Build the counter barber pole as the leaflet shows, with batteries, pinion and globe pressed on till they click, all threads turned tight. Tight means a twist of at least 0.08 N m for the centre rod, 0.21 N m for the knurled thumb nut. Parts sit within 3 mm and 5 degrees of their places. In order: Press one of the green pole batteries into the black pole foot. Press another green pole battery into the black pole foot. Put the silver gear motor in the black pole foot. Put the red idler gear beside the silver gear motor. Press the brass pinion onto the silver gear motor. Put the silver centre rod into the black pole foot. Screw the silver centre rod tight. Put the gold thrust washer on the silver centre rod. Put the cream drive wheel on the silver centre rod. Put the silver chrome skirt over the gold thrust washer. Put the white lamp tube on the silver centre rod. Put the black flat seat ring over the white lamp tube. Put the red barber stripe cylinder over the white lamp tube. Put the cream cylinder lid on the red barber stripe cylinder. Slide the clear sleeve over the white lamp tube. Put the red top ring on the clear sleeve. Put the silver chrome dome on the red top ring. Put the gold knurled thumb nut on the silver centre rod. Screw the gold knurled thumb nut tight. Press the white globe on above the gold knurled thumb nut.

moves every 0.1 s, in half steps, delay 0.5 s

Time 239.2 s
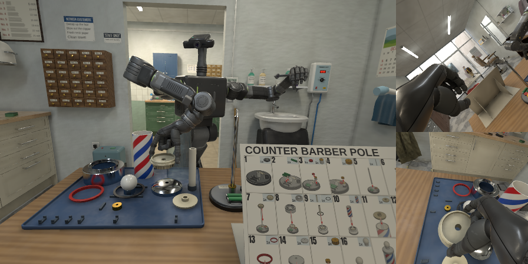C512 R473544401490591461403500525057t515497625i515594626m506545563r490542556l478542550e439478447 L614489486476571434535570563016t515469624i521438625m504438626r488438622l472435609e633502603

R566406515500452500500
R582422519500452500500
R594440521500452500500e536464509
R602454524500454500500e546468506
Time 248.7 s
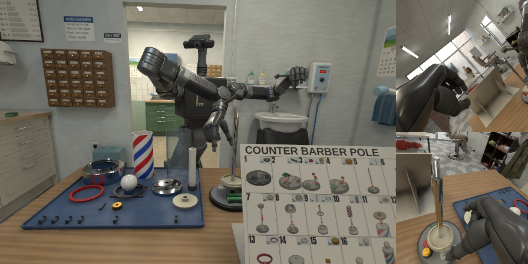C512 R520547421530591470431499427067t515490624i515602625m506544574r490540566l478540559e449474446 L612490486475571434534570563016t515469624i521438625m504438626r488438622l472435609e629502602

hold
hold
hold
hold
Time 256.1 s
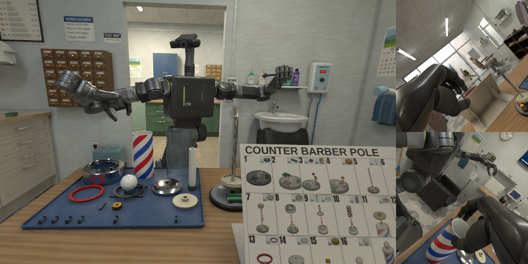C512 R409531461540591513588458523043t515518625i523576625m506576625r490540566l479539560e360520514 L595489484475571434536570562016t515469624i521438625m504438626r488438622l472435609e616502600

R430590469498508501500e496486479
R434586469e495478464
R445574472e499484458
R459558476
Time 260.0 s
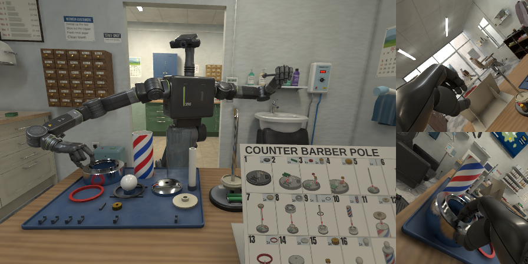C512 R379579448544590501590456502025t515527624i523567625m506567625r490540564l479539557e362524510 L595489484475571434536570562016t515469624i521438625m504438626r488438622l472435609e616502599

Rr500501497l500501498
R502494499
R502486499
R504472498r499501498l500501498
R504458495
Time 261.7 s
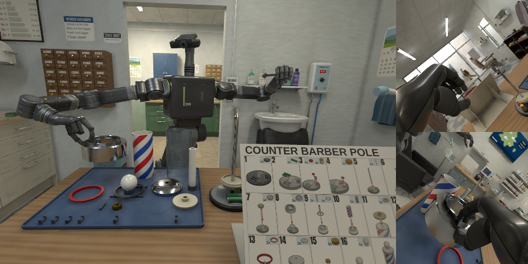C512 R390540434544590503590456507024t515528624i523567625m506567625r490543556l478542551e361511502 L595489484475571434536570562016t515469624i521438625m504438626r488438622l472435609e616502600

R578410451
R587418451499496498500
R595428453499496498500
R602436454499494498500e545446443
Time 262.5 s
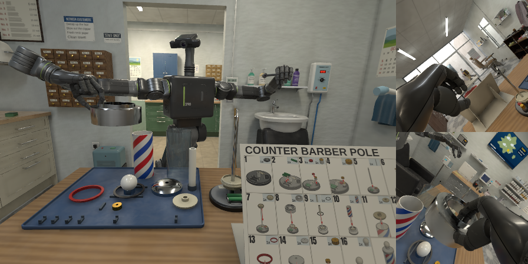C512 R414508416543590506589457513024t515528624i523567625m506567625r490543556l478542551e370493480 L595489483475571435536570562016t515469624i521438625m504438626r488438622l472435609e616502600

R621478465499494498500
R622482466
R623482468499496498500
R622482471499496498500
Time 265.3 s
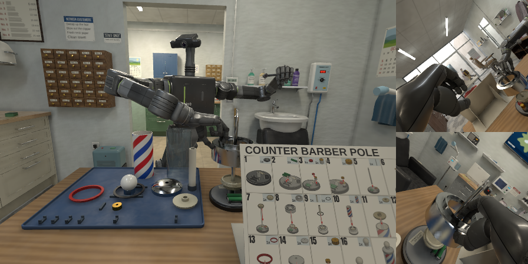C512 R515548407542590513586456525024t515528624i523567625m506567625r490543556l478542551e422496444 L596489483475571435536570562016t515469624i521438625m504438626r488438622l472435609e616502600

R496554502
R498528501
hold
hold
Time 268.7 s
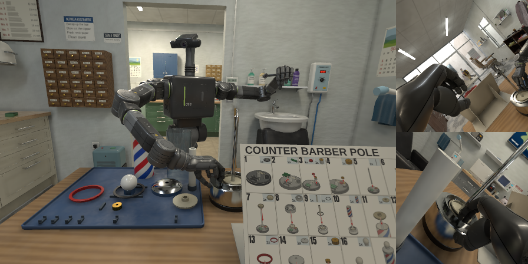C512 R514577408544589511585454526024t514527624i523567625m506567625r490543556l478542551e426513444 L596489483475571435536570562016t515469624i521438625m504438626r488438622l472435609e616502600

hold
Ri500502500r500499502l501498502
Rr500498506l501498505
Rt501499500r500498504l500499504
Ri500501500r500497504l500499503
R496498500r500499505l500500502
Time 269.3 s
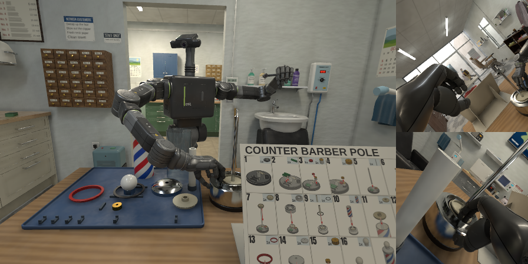C512 R514577408544589511585454526034t514522624i523572625m506572625r490543556l478542551e426513445 L596489483475571435536570562016t515469624i521438625m504438626r488438622l472435609e616502600

hold
R496496500l500500502
R498478501r500500502
R498460501r500500501l500500502
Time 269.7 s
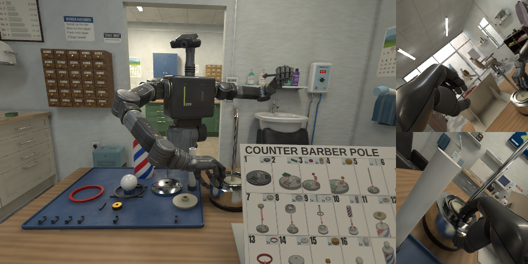C512 R514577408544589511585454526036t515521624i523572625m506573625r490540561l478540555e426513445 L596489483475571435536570562016t515469624i521438625m504438626r488438622l472435609e616502600

R498444501l501500502
R495444503501500502500t500497500i500503500m500503500
R487456505508504512500t500495500i500505500m500505500
R474476507518508522500i500504500
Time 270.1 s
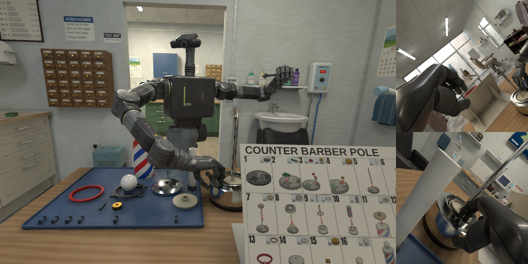C512 R513576407544589511585454526037t515521624i523573625m506573625r490540565l478539558e426513444 L596489483475571435536570562016t515469624i521438625m504438626r488438622l472435609e616502600

R462498508531514534500
R452514511541520540500
R446522512549524542500
R443524511552528541500
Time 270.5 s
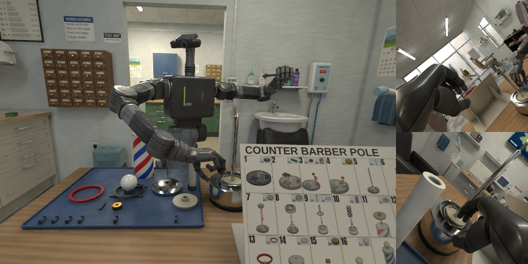C512 R513567408544589512585455526040t515520624i523575625m506574625r490540566l479539560e423506444 L596489483475571435536570562016t515469624i521438625m504438626r488438622l472435609e616502600

R445524510554530535500
R446524510551530530500
R455520509542526521500
R467514506531518513500
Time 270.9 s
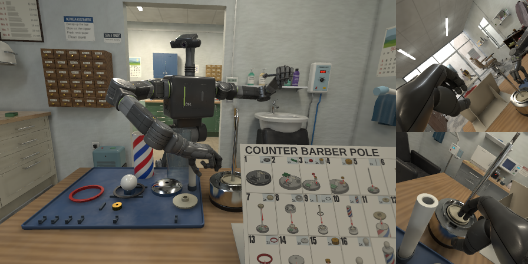C512 R504568410523592531596474505046t515516624i523578625m506578625r490540566l479539560e423500444 L596489483475571435536570562016t515469624i521438625m504438626r488438622l472435609e616502600

R481506503517510507500
R492502502506504504500
hold
R499498503500500500500
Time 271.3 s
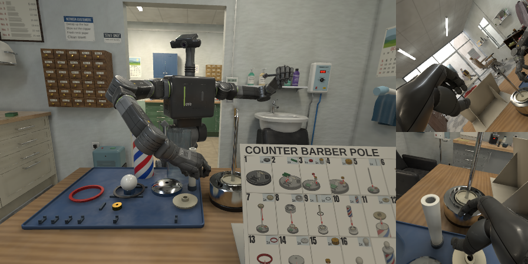C512 R495572413514583555598494484046t515516624i523578625m506578625r490540566l479539560e423501444 L596489483475571435536570562016t515469624i521438625m504438626r488438622l472435609e616502600

hold
R501502511
R506508529
R507512544
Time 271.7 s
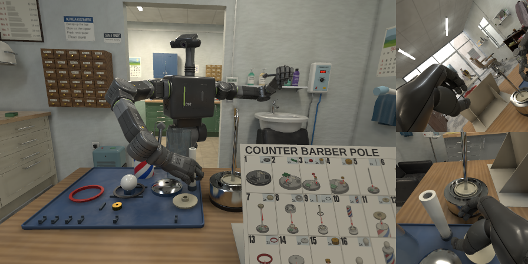C512 R491573414515577562597500477046t515516624i523578625m506578625r490540566l479539560e423502444 L596489483475571435536570562016t515469624i521438625m504438626r488438622l472435609e616502600

R507514548
R508510541
R506508533502500499500
R505504522
hold
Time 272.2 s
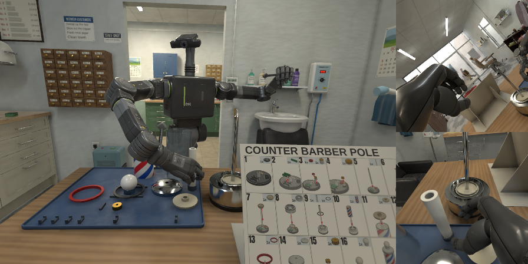C512 R492574417515577562597500477046t515516624i523578625m506578625r490540566l479539560e421502444 L596489483475571435536570562016t515469624i521438625m504438626r488438622l472435609e616502600

hold
hold
R498498501t500507500i500495500m500494500
Rt500512500i500489500m500489500
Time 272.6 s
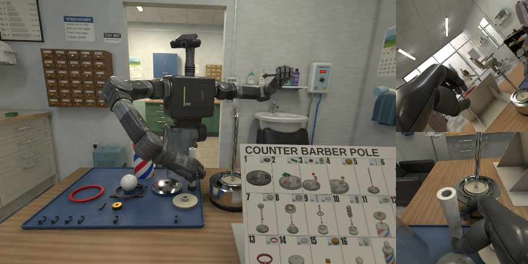C512 R494577425515576563597500477046t515516624i523578625m506578625r490540566l479539560e418501445 L596489483475571435536570562016t515469624i521438625m504438626r488438622l472435609e616502600

Rt500512500i500488500m500488500
Rt500507500
Rt500504499i500498499m500498499l500500499
Rt501510497i499497499m500496498r500500498l500500498
Rt501516495i499494498m500494497r500500497l500500497
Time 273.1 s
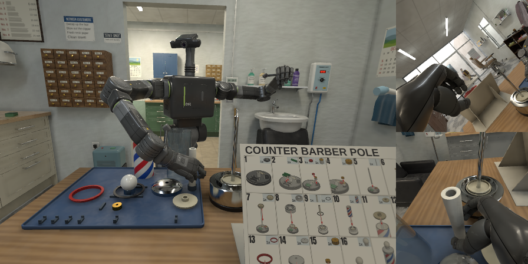C512 R494577425515576563597500477036t515522624i524573625m506572625r490540566l479539560e418501445 L596489483475571435536570562016t515469624i521438625m504438626r488438622l472435609e616502600

Ri499493498m500493497r500500497l501500497
Ri499491498m500492497r500500497
Rr500500497l501501498
Rr500500497l500500498
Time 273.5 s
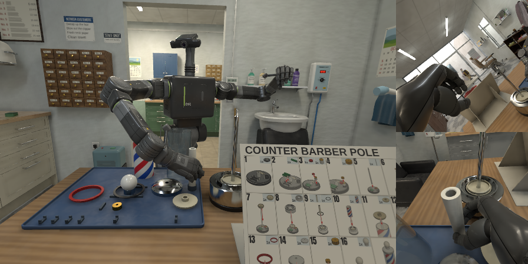C512 R494577425515576563597500477023t515528624i523567625m506566625r490540566l479539559e418501445 L596489483475571435536570562016t515469624i521438625m504438626r488438622l472435609e616502600

Ri499492498r500500497l500500498
Rr500501497l500500498
R498494501
R498480501t502514496r500501498l500501498
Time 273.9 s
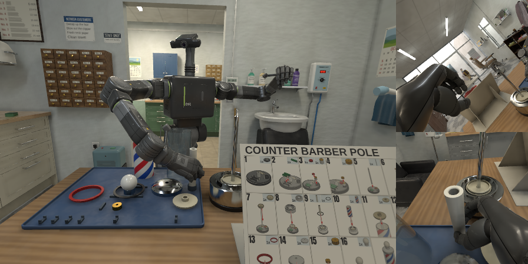C512 R494577425515576563597500477021t515530623i523566625m506565625r490540561l479540555e418501445 L596489483475571435536570562016t515469624i521438625m504438626r488438622l472435609e616502600

R498460501
R500446500
R500436500499502498500r499501499l500501499
R504418500500504500500
R508398498500506500500
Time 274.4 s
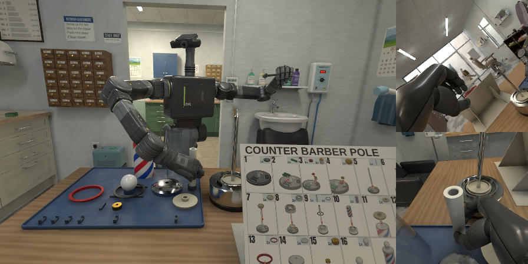C512 R494576425515576563597500477021t515530623i523566625m506565624r490541558l479540553e417501445 L596489483475571435536570562016t515469624i521438625m504438626r488438622l472435609e616502600

R512382496500508500500r500502499
R512378496500508500500
R513376495500510500500
R513376495500508500500
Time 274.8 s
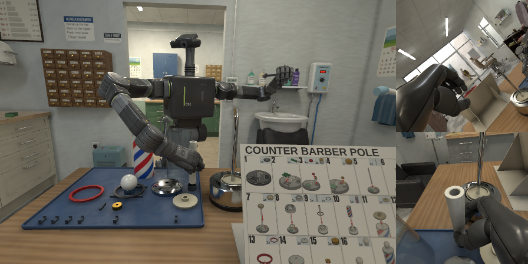C512 R494567425516576563597500476021t515530623i523566625m506565624r490541557l478541551e414494446 L596489483475571435536570562016t515469624i521438625m504438626r488438622l472435609e616502600

R512378496500508500500
R512378496500508500500
R514376497500510500500
R516378496500510500500
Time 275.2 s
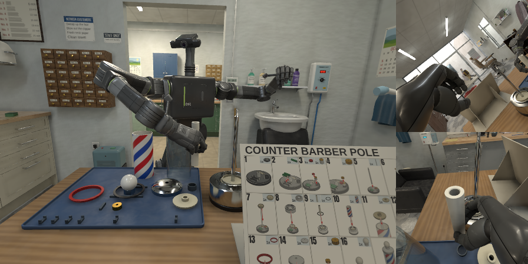C512 R497542424519577561595500470021t515530623i523566625m506565624r490543556l478542551e410482449 L596489483475571435536570562016t515469624i521438625m504438626r488438622l472435609e616502600

R527382491500510500500
R542390485500508500500
R566408480500508500500
R585428472500510500500
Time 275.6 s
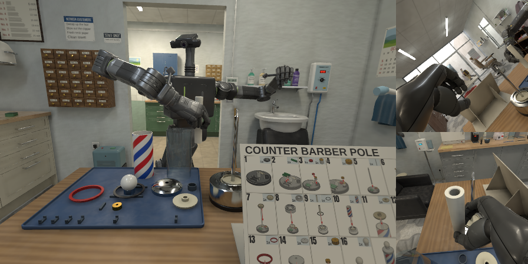C512 R500522423522577560594500465021t515530623i523566625m506565624r490543556l478542551e409472452 L596489483475571435536570562016t515469624i521438625m504438626r488438622l472435609e616502600

R600446467499510498500
R603460465499510498500
R589476472
R570488478500506500500m499494498
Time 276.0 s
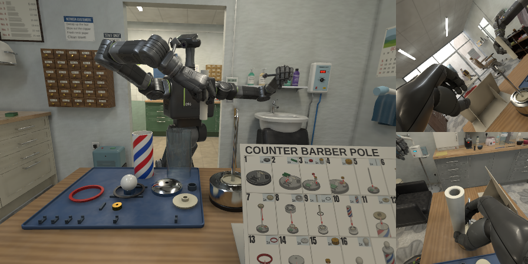C512 R507499420526577558591500459021t515530623i523566625m506565624r490543556l478542551e416463453 L595489484475571435536570562016t515469624i521438625m504438626r488438622l472435609e616502600

R537494488
hold
R496496500
hold
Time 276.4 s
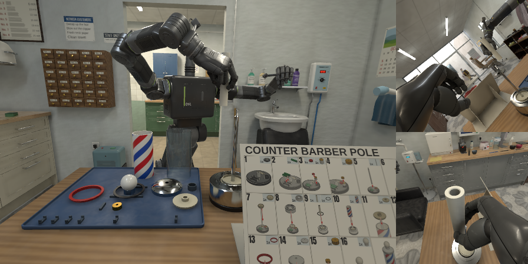C512 R527491414529577557589500454021t515530623i523566625m506565624r490543556l478542551e435461451 L596489483475571435536570562016t515469624i521438625m504438626r488438622l472435609e616502600

hold
R496514500496502500500
R493528499489500501500e485496501
R490540498e484500499
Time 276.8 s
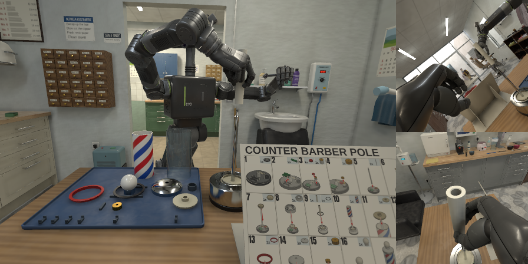C512 R532490412530577556588500453021t515530623i523566625m505565624r490543556l478542551e441462450 L596489483475571435536570562016t515469624i521438625m504438626r488438622l472435609e616502600

R493542499
R496540500
R498530501
R496522502
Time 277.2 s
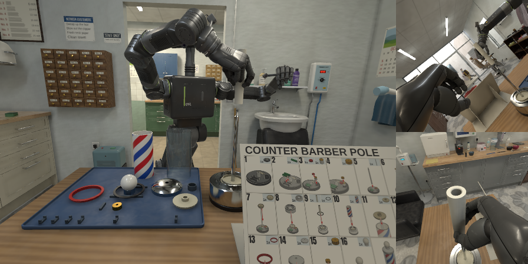C512 R531493411530579554588499452021t515530623i523566625m505565624r490543556l478542551e440462450 L596489483475571435536570562016t515469624i521438625m504438626r488438622l472435609e616502600

R496514502
R496508502
hold
hold
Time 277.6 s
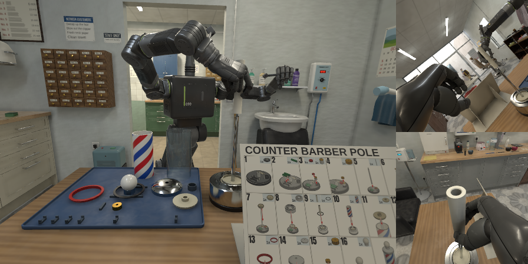C512 R531501411530580553588498453021t515530623i523566625m505565624r490543556l478542551e438464449 L596489483475571435536570562016t515469624i521438625m504438626r488438622l472435609e616502600

hold
hold
hold
hold
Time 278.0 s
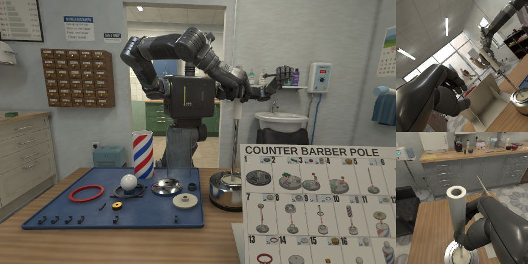C512 R531503411530580553588498453021t515530623i523566625m505565624r490543556l478542551e438465449 L596489483475571435536570562016t515469624i521438625m504438626r488438622l472435609e616502600

R494496501
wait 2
R496498502
Ri499491497m501495499
R496502502
R496524502
R496554502
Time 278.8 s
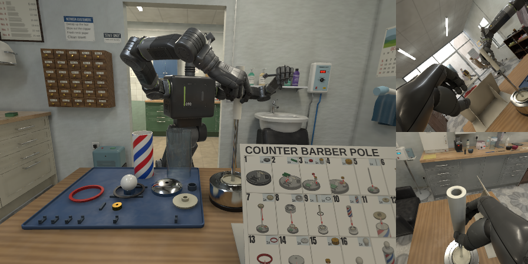C512 R531503411530580552588498453021t515530623i523566625m505565624r490543556l478542551e438465449 L596489483475571435536570562016t515469624i521438625m504438626r488438622l472435609e616502600

R498584501
R497602499
R496610502
R496612502
